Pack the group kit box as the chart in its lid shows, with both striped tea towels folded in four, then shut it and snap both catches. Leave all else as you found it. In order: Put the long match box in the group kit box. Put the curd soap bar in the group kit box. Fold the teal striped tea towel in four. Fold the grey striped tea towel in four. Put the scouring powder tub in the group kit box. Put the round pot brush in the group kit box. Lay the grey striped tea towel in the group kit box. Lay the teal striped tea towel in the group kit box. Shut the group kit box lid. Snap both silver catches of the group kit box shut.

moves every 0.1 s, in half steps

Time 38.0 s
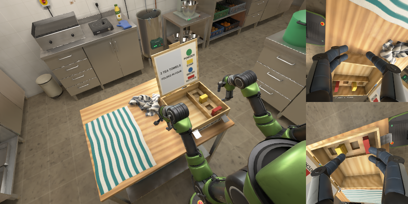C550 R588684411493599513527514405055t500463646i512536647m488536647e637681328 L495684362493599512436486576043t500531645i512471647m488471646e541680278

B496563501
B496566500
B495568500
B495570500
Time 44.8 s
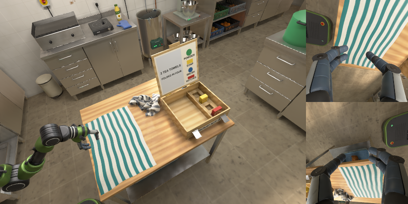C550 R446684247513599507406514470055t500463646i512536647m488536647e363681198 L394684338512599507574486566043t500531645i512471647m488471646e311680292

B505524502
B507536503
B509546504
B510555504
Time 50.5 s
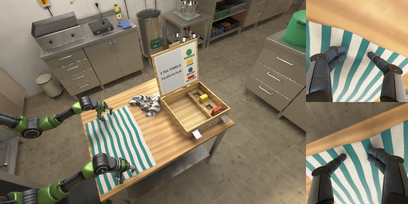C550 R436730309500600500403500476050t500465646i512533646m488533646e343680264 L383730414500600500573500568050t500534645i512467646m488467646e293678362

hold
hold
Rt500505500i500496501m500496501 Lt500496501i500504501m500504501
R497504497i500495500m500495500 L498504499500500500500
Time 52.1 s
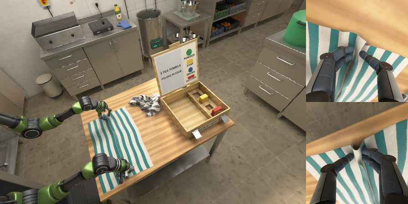C550 R436730309500600500403500476015t500486645i512518646m488518646e343680264 L383730414500600500573500568013t500514646i512484647m488484647e293678362

Ri500496500 Lt500495500i500506500m500506500
Rt500504500i500496500m500496500 Lt500495500i500506500m500506500
Rt500505500i500496500m500496500 Lt500495500i500506500m500506500
R499504498t500505500i500496500m500496500 Lt500495500i500506500m500506500
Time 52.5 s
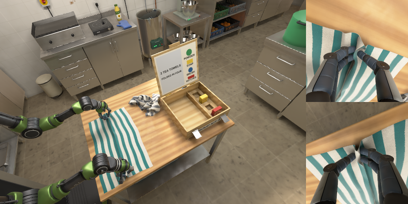C550 R436730309500600500403500476007t500490646i512515646m488514646e343680264 L383730414500600500573500568002t500509646i512490647m488489647e293678362

Rt500505500i500496500m500496500 Lt500494499i500506499m500507499
R499506498t500505500i500496500m500495500 Lt500498499i500507499m500507499
Rt500506500i500496500m500495500 Li500508499m500503499
Rt500506500i500495500m500495500 L498504501t500497499i500503499m500503499
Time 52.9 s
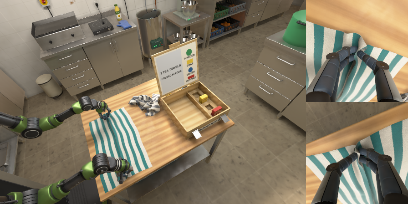C550 R436730309500600500403500476001t500494646i512512647m488511647e343680264 L383730414500600500573500568000t500509646i512493648m488491648e293678362

Ri500495500m500494500 L498504501t500491497i500506497m500507497
R497506497i500494500m500493500 Lt500485493i500510494m500512494
Rt500504498i500497499m500497499 Lt500482491i500513493m500515493
Rt500511495i500492497m500492497
R499506496t500517491i500488494m500488494
Rt500520489i500485493m500485493 L498504501t500484492
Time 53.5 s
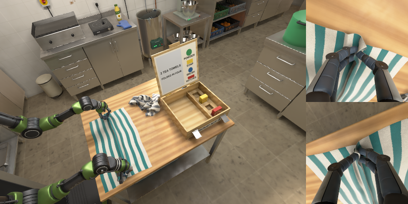C550 R436730310500600500403500476000t500496646i512511647m488509647e343680264 L383730414500600500573500568000t500506645i512494647m488492647e293678362

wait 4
R499506498
hold
hold
hold
R499500496 L498498501
R499492496 L496490501
R499476496 L498476501
R499460496 L498460501
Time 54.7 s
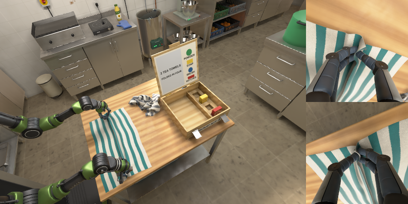C550 R436729309500600500403500476000t500497646i512510647m488509647e343680264 L383729414500600500573500568000t500505645i512494647m488492647e293678362

R499440496499500498500 L499440502
R503424497 L499424502502502499500
R506412500501500496500 L503412505
R510406501501500496500 L507406506503502497500
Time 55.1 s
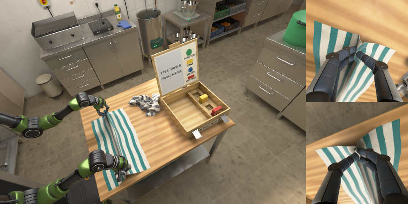C550 R436718309501600500403501476000t500497646i512510647m488509647e344680265 L383718414501600501574499567000t500505645i512494647m488492647e294678362

R510402503501500496500 L509402507501500496500
R512400503502500494500 L510400507504500495500
R515402506502500494500 L514402510
R519410507502502494500 L516410511504500495500
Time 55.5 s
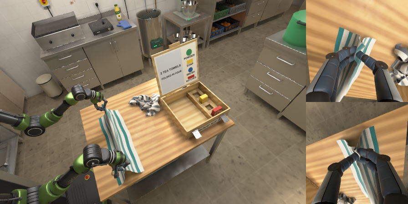C550 R439702311504600502403504476000t500497646i512510647m488509647e349679267 L386701415504600502574496567000t500505645i512494647m488492647e298676364

R523424508502502494500 L520424512504500495500
R523444508502500492500 L520444512504500493500
R515468504504500493500 L514468510504500493500
R504492499505500491500 L503494505505500491500
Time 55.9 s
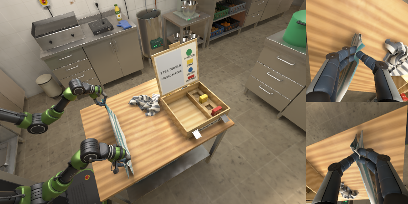C550 R443691313508600503403508477000t500497646i512510647m488509647e353677270 L390691417507600504574492567000t500505645i512494647m488492647e303674367

R492518492505500491500 L488518497505500491500
R479538486505500489500 L477538492505500489500
R470550481506500487500 L466550486505500489500
R464552480506500487500 L461554485506500487500
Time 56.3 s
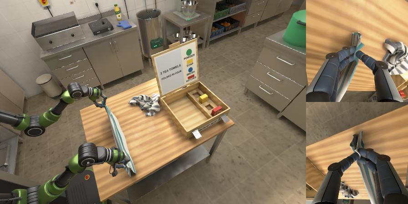C550 R440696311513599507404514477000t500497646i512510647m488509647e346679266 L387696416513599506573486567000t500505645i512494647m488492647e296677363

R459552476506500485500 L455552481508500486500
R455552475506500485500 L452550480508498486500
R451550474506500485500 L450550478508498486500
R449548473506500485500 L448548477508500486500
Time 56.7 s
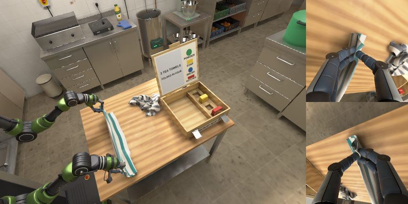C550 R433705308521597510405523478000t500497646i512510647m488509647e333682258 L380705413521597511571477566000t500505645i512494647m488492647e283681356

R448548471507500483500 L446550477508500486500
R448548471507500483500 L446548477509500484500
R448546471509500484500 L446546477509500484500
R450544471509500484500 L446544477509500484500
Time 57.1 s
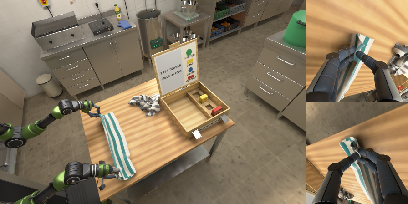C550 R425714304530594515408533479000t500497646i512510647m488509647e318682250 L372714408530594515569468565000t500505645i512494647m488492647e268682349

R450542471508500486500 L446542477508500486500
R449540473506500485500 L449540475508500486500
R451534474506500485500 L450534478508500486500
R451530474506500485500 L450530478508500486500
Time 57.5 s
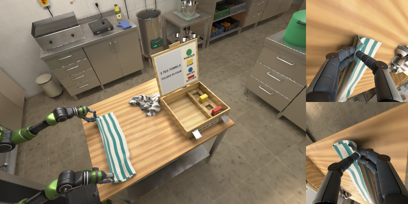C550 R417721300538591519411541480000t500497646i512510647m488509647e305679243 L364721404538591519566459563000t500505645i512494647m488492647e255681342

R453528474506500485500 L450526478506500485500
R453526474506500485500 L450526478506500485500
R456524477506500487500 L454522479506500487500
R460520479505500489500 L459520482507500490500
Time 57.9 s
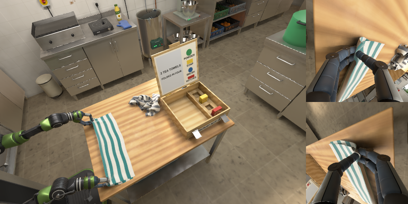C550 R409725296545586522415549482000t500497646i512510647m488509647e295676237 L356725401545586522562452562000t500505645i512494647m488492647e245679336

R471514484 L470514488
R480510488502500494500 L479510492504500495500
R490506493501500496500 L488506497
hold
